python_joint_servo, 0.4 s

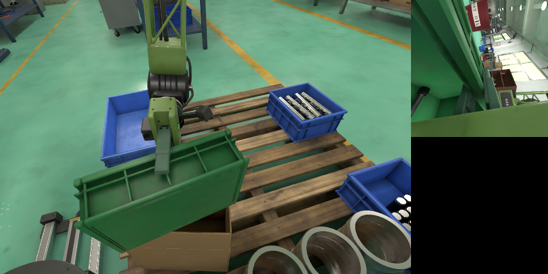R joints -7 63 127 -47 76 95, 509 -118 702, -60 -79 -12, -4 -13 99, 15. Torso joints 542. Camera 449 -315 977, 44 57 -70, 76 -65 -5
arm.servo_j([-0.123, 1.102, 2.225, -0.827, 1.319, 1.661])
arm.gripper.move(0.015)
torso.move(0.542)

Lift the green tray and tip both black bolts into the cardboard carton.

arm.servo_j([-0.190, 1.212, 2.126, -0.717, 1.596, 1.755])
arm.gripper.move(0.000)
